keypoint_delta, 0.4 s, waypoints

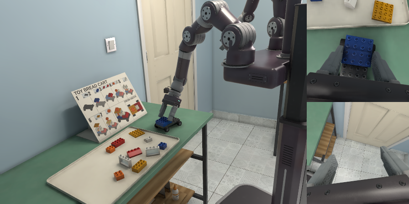R 422 228 1565, -54 73 42, 26 -34 91, 94. L 19 546 1209, -44 81 -38, -66 0 75, 62. Base. Camera 611, -3 35 94, 100 9 0

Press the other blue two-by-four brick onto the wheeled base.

R500500500500500500500500500 L497513498509502493495502507 B500499499
